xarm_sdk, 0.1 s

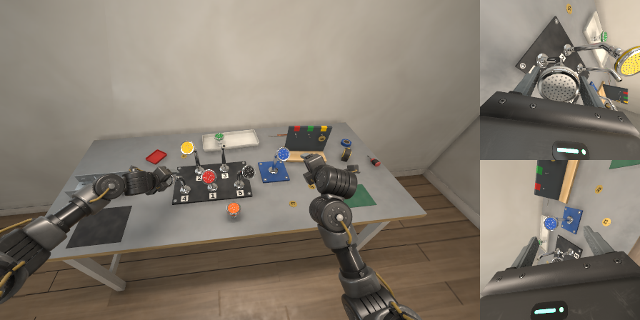R 622 -222 325, 80 0 -60, -52 -49 -70, 87. L 660 331 187, 69 -15 -71, 46 -67 59, 74. Base. Head 3 45. Camera 132 4 837, 71 3 -70, 5 -100 0
right.set_servo_cartesian([621.9, -221.8, 325.4, -130.5, -23.3, -71.3])
right.set_gripper_position(673)
left.set_servo_cartesian([659.7, 331.4, 187.1, 140.5, -22.9, 52.6])
left.set_gripper_position(573)
base.move(0.0, 0.0, 0.0)
head.move(2.8, 44.6)

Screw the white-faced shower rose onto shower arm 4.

right.set_servo_cartesian([621.9, -221.8, 325.2, -130.5, -23.3, -71.4])
left.set_servo_cartesian([659.1, 331.8, 186.7, 136.7, -13.2, 64.5])
left.set_gripper_position(465)
